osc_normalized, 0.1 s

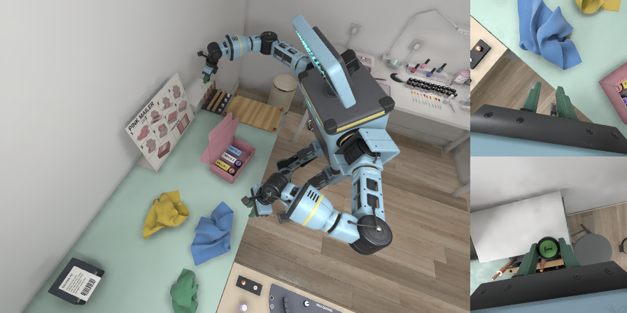R 585 -551 112, 21 -13 -97, -51 -86 1, 40. L 509 343 156, 27 -1 -96, -3 -100 0, 30. Base. Camera 701 658 1037, -16 -54 -82, -98 18 8

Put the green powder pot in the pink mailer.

[-0.065, 0.128, 0.099, 0.000, 0.000, 0.000, 0.35, 0.000, 0.000, 0.000, 0.000, 0.000, 0.000, 0.45, 0.000, 0.000, 0.000]
